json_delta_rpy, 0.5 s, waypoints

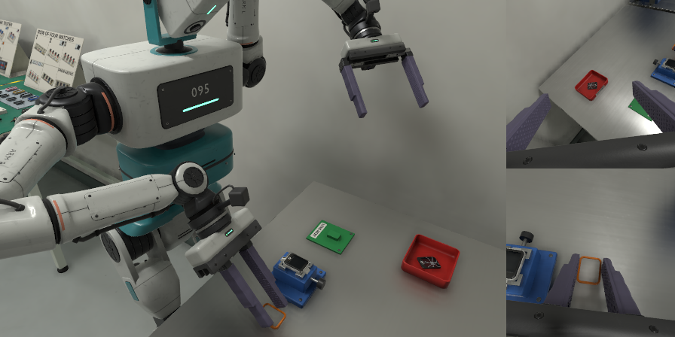R 489 -154 41, 69 9 -72, 12 -99 0, 35. L 458 272 279, 66 -41 -63, -59 -80 -10, 128. Base. Camera 726 -462 556, -58 63 -52, 73 68 1

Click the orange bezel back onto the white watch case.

{"right": {"position": {"x": -14.3, "y": 55.0, "z": 67.0}, "rotation": {"roll": 0.1, "pitch": -0.5, "yaw": -0.2}, "grip": 0.00}, "left": {"position": {"x": 0.0, "y": 0.1, "z": 0.0}}, "base": {"forward": -0.6, "left": 0.0, "turn_left": 0.0}}
